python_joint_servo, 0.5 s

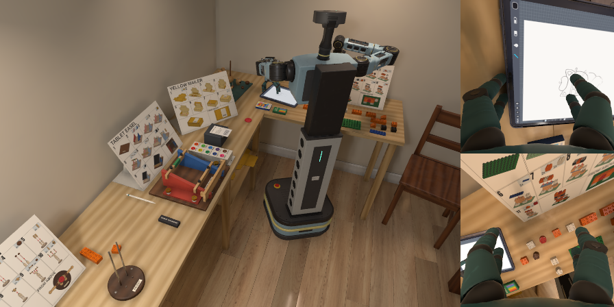R joints 89 71 -83 130 84 -99 -157, 392 -271 231, 10 -14 -98, -82 -57 0, 112, tips 19 -66 131, 19 66 131, -19 66 131, -19 -66 131. L joints 69 8 -84 37 83 -77 81, 581 102 22, -8 -11 -99, -60 -79 14, 96, tips 19 58 131, 19 -54 132, -19 -57 132, -19 58 131. Torso joints 712. Base. Camera -1524 777 1212, 76 -14 -64, -16 -99 1
right.servo_j([1.549, 1.234, -1.444, 2.266, 1.470, -1.724, -2.737])
right.gripper.move(0.112)
right.move_thumb(0.019, -0.066, 0.131)
right.move_index(0.019, 0.066, 0.131)
right.move_middle(-0.019, 0.066, 0.131)
right.move_ring(-0.019, -0.066, 0.131)
left.servo_j([1.213, 0.138, -1.472, 0.640, 1.455, -1.336, 1.408])
left.gripper.move(0.096)
left.move_thumb(0.019, 0.058, 0.131)
left.move_index(0.019, -0.054, 0.132)
left.move_middle(-0.019, -0.057, 0.132)
left.move_ring(-0.019, 0.058, 0.131)
torso.move(0.712)
base.move(0.000, 0.000, 0.000)

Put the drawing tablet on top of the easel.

left.servo_j([1.274, 0.207, -1.442, 0.759, 1.465, -1.419, 1.454])
left.move_index(0.019, -0.056, 0.132)
left.move_middle(-0.019, -0.050, 0.133)
